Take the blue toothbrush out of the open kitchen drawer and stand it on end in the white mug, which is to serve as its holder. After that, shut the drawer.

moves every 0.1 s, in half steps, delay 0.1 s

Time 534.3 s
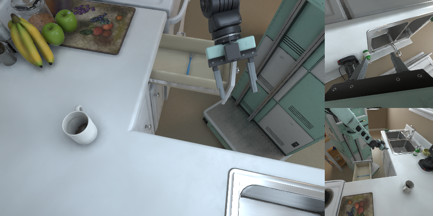C564 R543617314524554419596473510065e525513406

R478550611516508512500
R481550612516508512500
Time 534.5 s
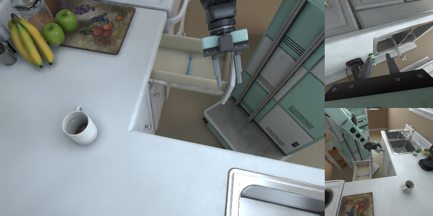C564 R539624328518561423597478505039e527513412

R480552610518508511500
R479554609519508510500
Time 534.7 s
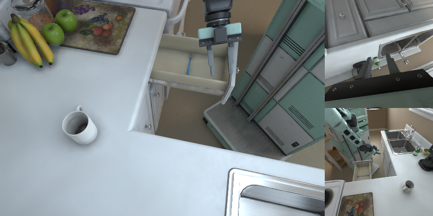C564 R537630340512566426598482500039e528514419

R480560606519508510500
R481564605519508510500
